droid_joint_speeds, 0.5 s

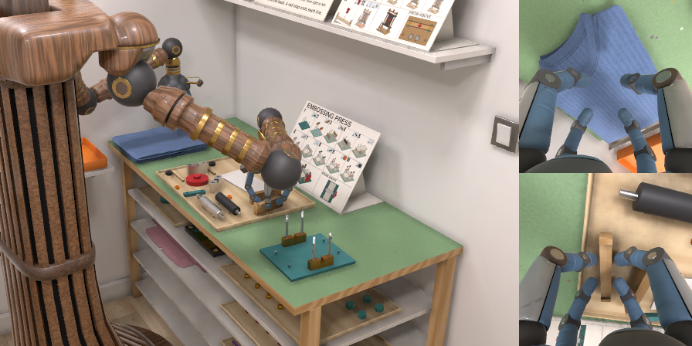R joints 54 62 -100 112 61 -92 12, 588 -197 46, 0 -1 -100, 67 74 0, 46, tips 0 -32 178, 32 0 178, 0 33 179, -32 0 178. L joints 62 48 -58 93 45 -116 98, 665 508 136, 0 0 -100, 0 -100 0, 70, tips 0 45 179, 45 0 179, 0 -45 179, -45 0 179. Torso joints 372. Base. Camera -706 -1750 1030, 58 71 -40, 78 -62 1

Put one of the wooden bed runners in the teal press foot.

[0.01, -0.01, -0.01, -0.01, -0.01, 0.02, -0.01, 0.79, 0.000, 0.007, 0.000, -0.006, -0.001, 0.000, -0.001, -0.006, 0.000, 0.006, 0.001, 0.001, 0.00, 0.00, 0.00, 0.00, 0.00, 0.00, 0.00, 0.64, 0.000, 0.000, 0.000, 0.000, 0.000, 0.000, 0.000, 0.000, 0.000, 0.000, 0.000, 0.000, 0.000, 0.000, 0.000, 0.000]
